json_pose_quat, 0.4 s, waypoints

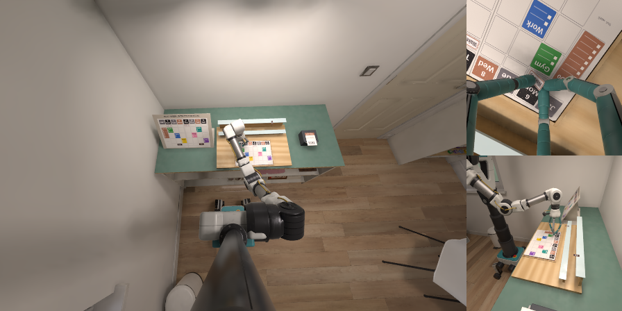R 583 -73 50, 0 -9 -100, -1 100 -9, 8, tips 0 -20 200, 5 2 198, -5 2 198. Base. Camera 34 -4 1194, 38 -1 -93, -2 -100 0
{"arm": {"position": [0.583, -0.073, 0.050], "rotation": [0.001, -0.005, 0.999, -0.044], "gripper": 0.008, "thumb": [0.000, -0.020, 0.200], "index": [0.005, 0.002, 0.198], "middle": [-0.005, 0.002, 0.198]}, "base": [0.000, 0.000, 0.000]}

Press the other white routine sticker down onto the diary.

{"arm": {"position": [0.583, -0.069, 0.039], "rotation": [0.001, -0.005, 0.999, 0.043], "gripper": 0.005, "thumb": [0.000, -0.019, 0.200], "index": [0.002, 0.002, 0.198], "middle": [-0.003, 0.002, 0.198]}}
